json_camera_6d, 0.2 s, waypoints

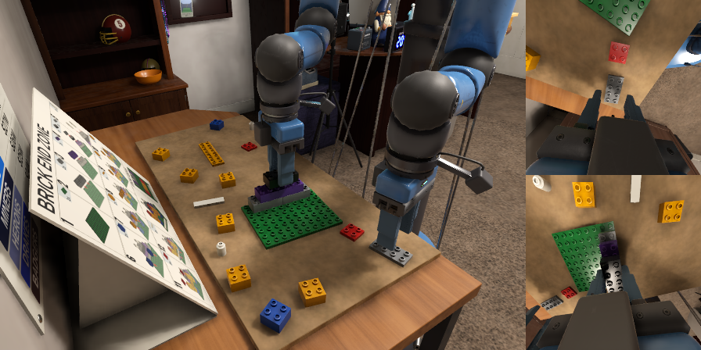R 36 -2 676, 4 84 54, -40 -48 78, 30. L 216 93 556, 4 84 54, 72 -40 56, 43. Base. Camera 446, -4 -84 -54
{"right": {"position": [0.036, -0.002, 0.676], "rotation": [-0.917, 0.244, -0.315, -0.396, -0.478, 0.784], "gripper": 0.030}, "left": {"position": [0.216, 0.093, 0.556], "rotation": [-0.689, -0.364, 0.627, 0.724, -0.399, 0.564], "gripper": 0.043}, "base": [0.000, 0.000, 0.000]}

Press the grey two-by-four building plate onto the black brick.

{"right": {"position": [0.033, 0.003, 0.678], "rotation": [-0.917, 0.244, -0.315, -0.396, -0.478, 0.784], "gripper": 0.000}, "left": {"position": [0.216, 0.092, 0.557], "rotation": [-0.694, -0.360, 0.623, 0.718, -0.400, 0.569], "gripper": 0.043}, "base": [0.001, 0.000, -0.001]}
